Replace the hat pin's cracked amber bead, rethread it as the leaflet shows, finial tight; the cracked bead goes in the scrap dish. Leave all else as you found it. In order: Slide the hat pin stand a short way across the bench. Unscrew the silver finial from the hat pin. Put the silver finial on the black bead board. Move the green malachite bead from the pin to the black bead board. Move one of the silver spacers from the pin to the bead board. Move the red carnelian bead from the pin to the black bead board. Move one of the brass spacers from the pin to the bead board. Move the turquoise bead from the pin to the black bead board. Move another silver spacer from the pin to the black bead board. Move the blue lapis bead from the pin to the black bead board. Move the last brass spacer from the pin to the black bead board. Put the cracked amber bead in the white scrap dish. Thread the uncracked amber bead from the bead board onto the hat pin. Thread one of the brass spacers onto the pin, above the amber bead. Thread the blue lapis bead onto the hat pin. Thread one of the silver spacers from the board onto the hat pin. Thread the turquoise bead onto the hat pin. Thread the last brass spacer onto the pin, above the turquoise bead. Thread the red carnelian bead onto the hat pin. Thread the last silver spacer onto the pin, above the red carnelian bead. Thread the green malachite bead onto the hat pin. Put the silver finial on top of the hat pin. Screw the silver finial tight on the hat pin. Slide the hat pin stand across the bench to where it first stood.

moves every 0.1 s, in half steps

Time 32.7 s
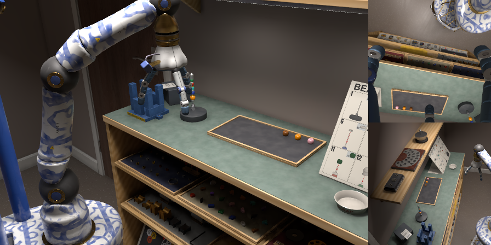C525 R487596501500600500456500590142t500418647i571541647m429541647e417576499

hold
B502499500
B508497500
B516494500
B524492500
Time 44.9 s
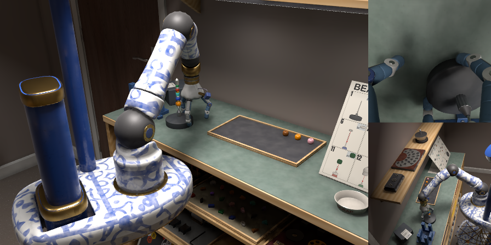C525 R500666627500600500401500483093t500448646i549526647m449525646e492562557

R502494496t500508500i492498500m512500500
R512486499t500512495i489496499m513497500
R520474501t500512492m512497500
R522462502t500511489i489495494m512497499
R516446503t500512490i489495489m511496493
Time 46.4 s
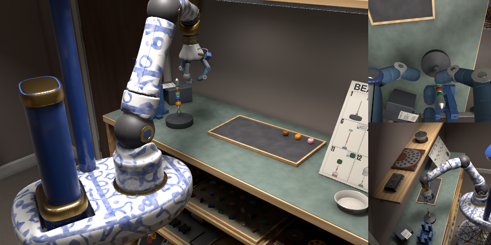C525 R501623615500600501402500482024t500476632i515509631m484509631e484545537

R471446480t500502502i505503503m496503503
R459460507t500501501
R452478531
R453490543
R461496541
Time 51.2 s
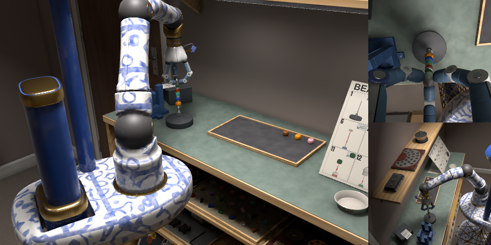C525 R486628624500600500518500402015t500483633i513507634m487507634e463547548

Rt500510493i487493489m512493489
Rt500513492i484491486m516491486
Ri485491488m515491488
hold
hold
R500498498500490500500
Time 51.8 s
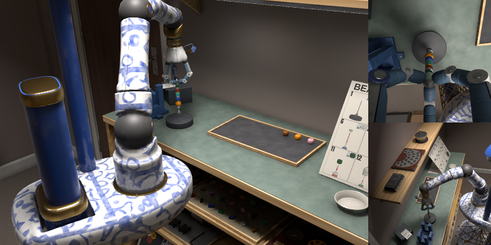C525 R486628624500600500519500402011t500485631i511507632m489506632e463547548

R500498498500480500500t500510493
R498498500498468500500
R498498500500458500500
R500498498500446500500
R498498498500434500500
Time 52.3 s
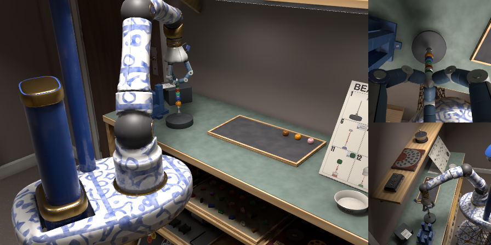C525 R486628624500600500556500417011t500485631i511506632m489506631e465547548

R498498500500418500500e504500498
R498498500500404500500
R498498500500396500500
R498498498500396500500
R496498498500396500500
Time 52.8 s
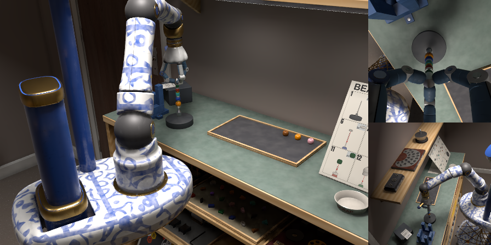C525 R486628625500600500600500496011t500485631i511507632m489507631e467547547

R496498498498394500500
R496498498498394500500
R496498498500396502500
R496498498500398502500
R496498498500394500500
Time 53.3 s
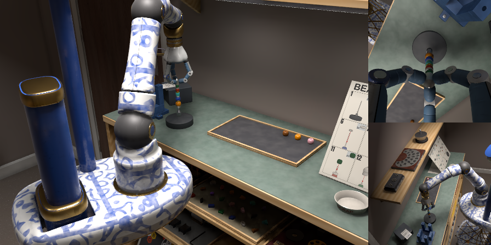C525 R486628625500600500557500582011t500485631i511507632m489507632e472547546

R496498498500396500500
R496498496500396500500
R498498496500394500500
R498498496498394500500
R498498498498396500500t500510494i486489488
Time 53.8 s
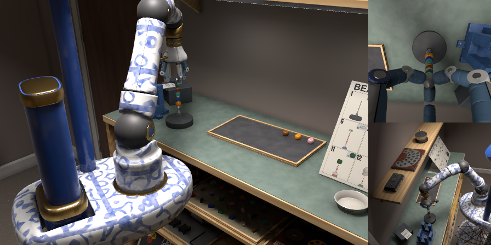C525 R486628625500600500470500595011t500485631i511507632m488507632e476547546

R498498498500396500500
R498498498500396500500
R498498498500394500500
R498498498500396500500
R498500498500396500500
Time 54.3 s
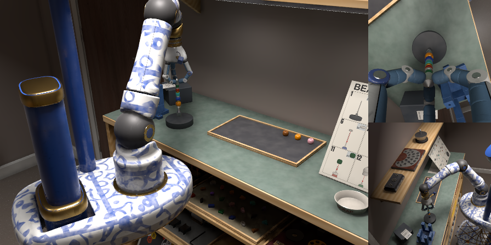C525 R485628625500600500401500516011t500485632i511506632m489506632e481548545

R498500500500396500500
R498498500500396500500
R500498500500396500500
R498500500500398500500
R498500502500396500500
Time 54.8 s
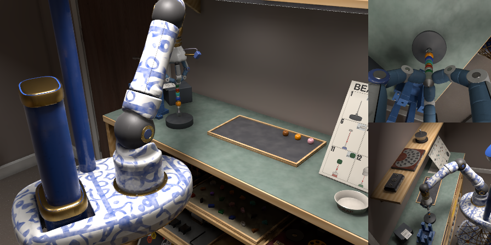C525 R486628624500600500433500426011t500485632i512506632m489506632e487550544

R498498502500402500500e516506501
R498498502500440500500
R498500502500480500500
hold
hold
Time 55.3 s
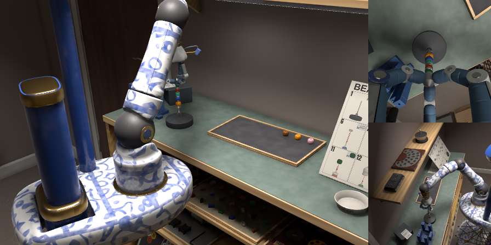C525 R486628624500600500465500406011t500485632i512506632m489506632e489551544

R500500500500500500500
hold
hold
hold
R500500500500500500500
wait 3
Rt500510494i486491488m513491489
R498500502500504500500t500505497i493495495m507495495
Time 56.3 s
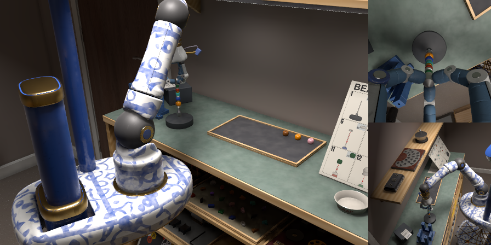C525 R486628624500600500466500406011t500485632i511506632m489506632e489551544

R498500504500506502500t500499500i499500500m501500500
Ri501500500m499500500
R498500502500508500500t500498500i501500500m499500500
R498500502500546500500t500498499i501500499m498500499
R498500500500588500500t500497499i502501499m497501499
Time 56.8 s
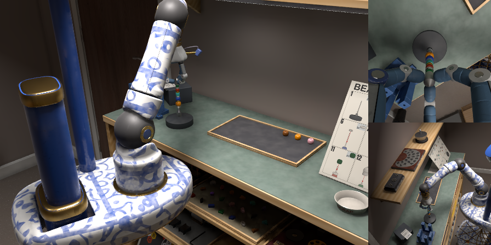C525 R485628625500600500450500414016t500482632i515507633m488507632e488550544

R500500500500606500500t500497500i502502499m496502499
R500500500500606500500t500499500m498501500
R500500500498606500500t500500501i502502501m497502501
R500498500498606500500t500500501
R500498500500608500500
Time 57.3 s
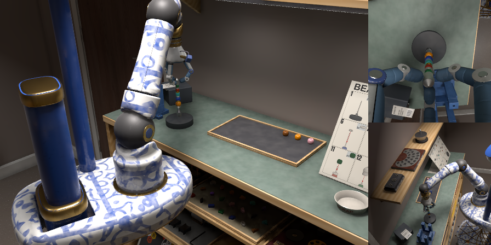C525 R485628625500600500400500499023t500480632i517509632m483509632e482549545

R502500498500608500500
R502500498500608500500
R500500500500606500500i500501500
R500500500500608498500
R500498500500608500500
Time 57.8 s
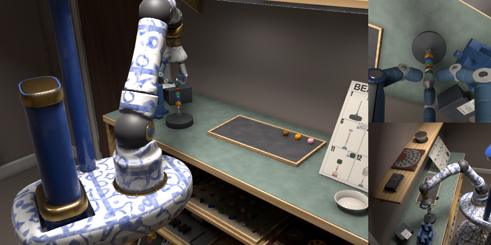C525 R485628625500600500448500586024t500480632i517510633m483510632e477547545

R500498500500608500500
R500500500500606500500
R500500500500606500500
R502500498500606500500
R500500500500608500500
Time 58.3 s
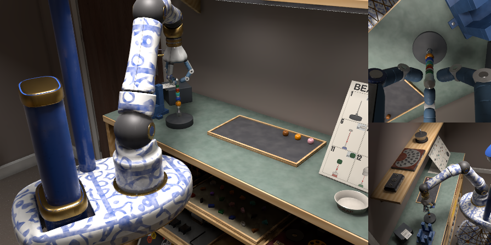C525 R485628625500600500548500588024t500480632i517510633m483510632e473547546

R500500500500606500500
R500500500500608500500
R500498498500608498500
R500498498500606498500
R500500500500608500500
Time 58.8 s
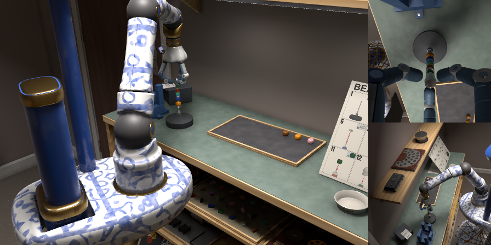C525 R485628624500600500600500504024t500480632i517510633m483510632e468547547

R500500500500608500500
R500500500500608500500
R500500500500606498500
R500500500500608498500
R500498500500608500500
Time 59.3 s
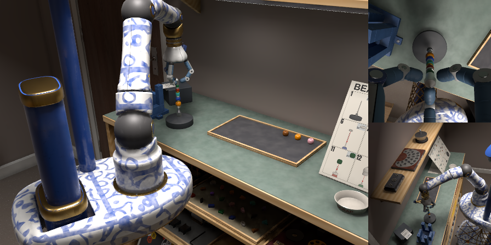C525 R485628625500600500554500416024t500480632i517510633m483510632e464547548

R500498498502600500500
R502500500500560498500
R500500500
R500500500500502500500
hold
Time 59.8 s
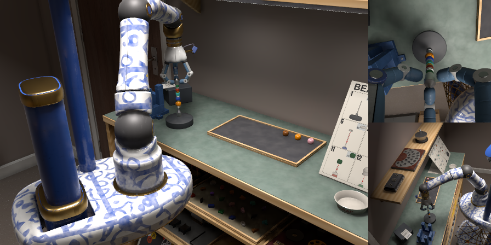C525 R485628625500600500508500400024t500480632i517510633m483510632e462547549

Rt500503500i498498500m502499500
Rt500505500i496497500m504498500
Ri496497500
Rt500504500i495497500m504498500
Rt500499500i499500499m504498500
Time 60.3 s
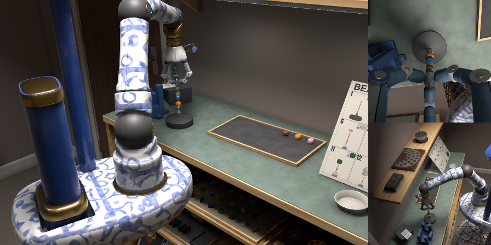C525 R485628625500600500509500400016t500484633i514508633m486508632e462547549

Ri500500499m504498500
Rt500501499i497498498m501499499
Rt500504498i494496497m503498497
R500500500500492500500t500505498i493496496m504498496
R500500500500454500500
R500500500500414500500t500503498
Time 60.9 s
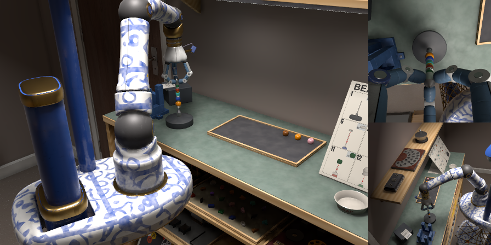C525 R485628625500600500524500403013t500485632i513508632m488507632e463547548

R500500500500396500500
R500500500500392500500t500503498i494496496m505497497
R500500500500392500500t500504498i493495496m506497497
R498500500500392502500i493495495m507497496
R498498500500392502500
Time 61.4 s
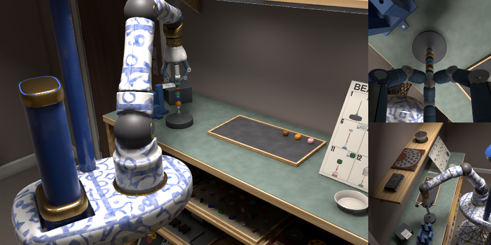C525 R486628625500600500596500471013t500485632i512508632m488507632e468547547

R498500500500394500500
R498500500500392500500
R498500500500392500500
R498500500500392500500
R498498500498392500500
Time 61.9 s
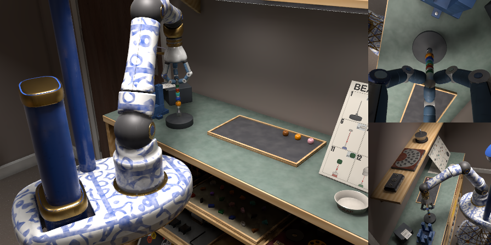C525 R486628625500600500574500567013t500486632i512508632m488507632e472547546

R498500500498392500500
R498500500500394500500
R498500500500390500500e508500497
R498500500500392500500
R498500500500392500500
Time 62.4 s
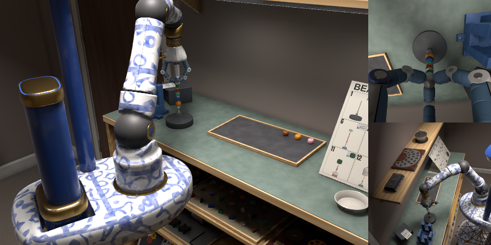C525 R486628625500600500478500598013t500485632i512508632m487506632e476547546

R498500498498392500500m507499496
R498500498498392500500
R498500500500392502500
R498500500500392500500
R498500500500392500500
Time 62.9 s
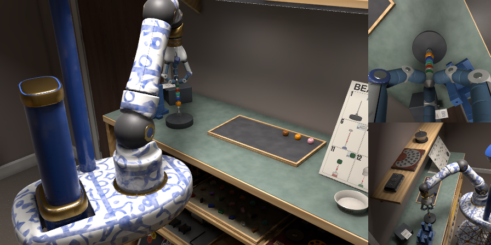C525 R486628625500600500405500531013t500485632i512507632m487507632e481548545

R498500498500394500500
R498500498500392500500
R498500500500392500500
R498500500500394500500
R498500500500392500500
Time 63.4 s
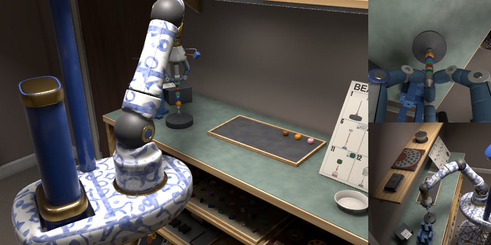C525 R486628624500600500425500434013t500485632i512507632m488507631e486550544

R498500500500400500500
R498500500500438500500
R498500500500478500500
hold
hold
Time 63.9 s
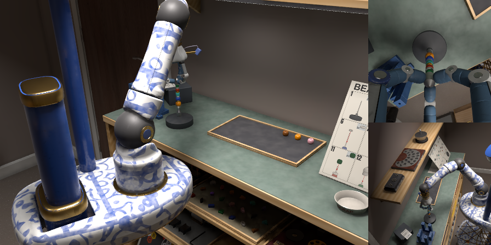C525 R486628624500600500466500406013t500485632i513507632m489507631e490551544

R498500500500504500500t500504498i494496497m504499499
R498500500500506500500t500501499i498499499m501500499
Rt500499500i501500500m499500500
R498500500500510500500t500499500i501501500m499501500
R500500500500546500500t500498500i501501500m498501500
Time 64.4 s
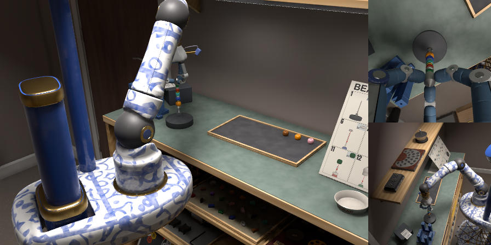C525 R485628624500600500461500408016t500484632i515508633m488508632e489551544

R500500500500582500500t500497500i501501500m498501500
R500500500500598500500t500496500i502502499m497502500
R500500500500600500500
R500500500500600500500t500499500i502501500m497501500
R500500500500602500500
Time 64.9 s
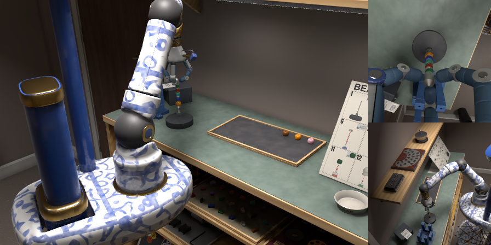C525 R485628625500600500407500463022t500479632i516510632m485510632e484549544

R500498498500600500500m498501500
R500498498500600500500m499501501
R502500500500602500500
R502500500500602500500
R500498500500600500500
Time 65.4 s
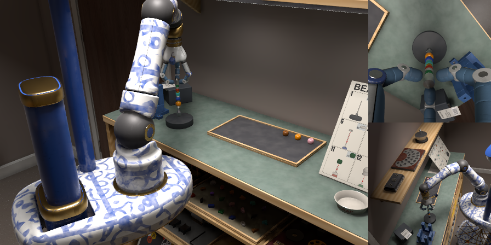C525 R485628624500600500423500564024t500480632i517510632m482511633e479548545

R500498500500600500500
R500500500500600500500
R500500500500600500500
R500500500500600500500
R500500500500600500500
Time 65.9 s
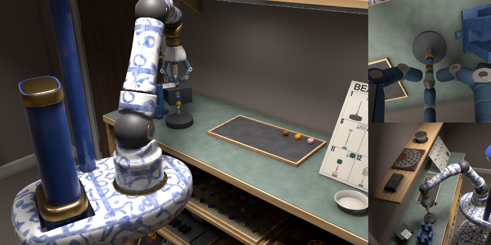C525 R485628625500600500509500600024t500480632i517510632m482511633e475547546

R500500500500602500500
R500500500500600500500
R500498498500600500500
R500498498500602500500
R502500500500600498500
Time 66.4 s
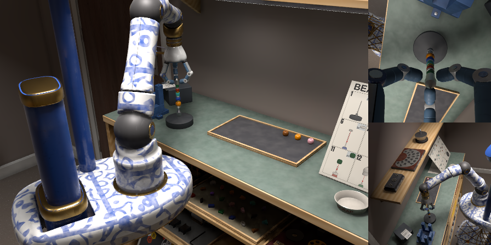C525 R485628624500600500588501548024t500480632i517510632m482511633e471547547

R500500500500600498500
R500500500502600500500
R500498500502600500500
R500498500500600500500
R500500500500600500500
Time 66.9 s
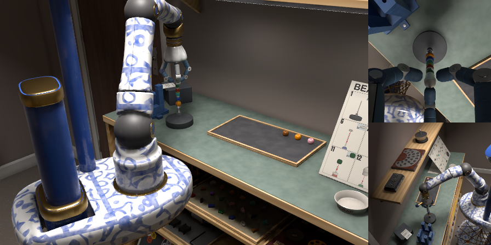C525 R485628625500600500589500455024t500480632i517510632m482511633e467547547

R500500498500602500500
R500500498500602500500
R500500500500600498500
R500500500500592498500
R500500500500558500500
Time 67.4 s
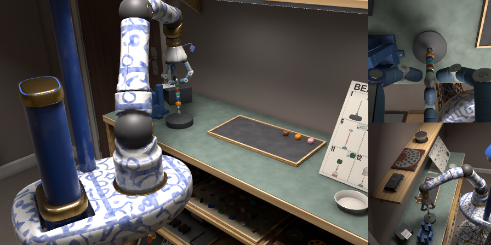C525 R485628625500600500515500401024t500480632i517510632m482511633e463547548

hold
hold
hold
Rt500503500i498499500m502498500
Rt500505500i496498500m504497500
Ri496498500m504497500
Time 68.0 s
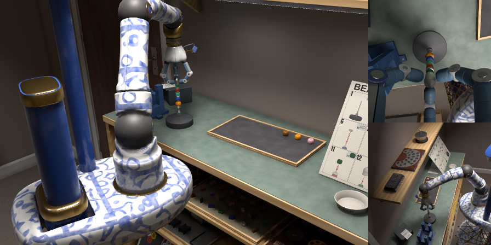C525 R485628625500600500506500400020t500482632i516509633m484509633e463547549

Rt500504500i496498500m504497500
Rt500504500i499500500m504497500
Rt500499500m502499500
Rt500501499i497498498m503499498
Rt500503498i493496496m505497496
R500500500500494500500t500503498i494496496
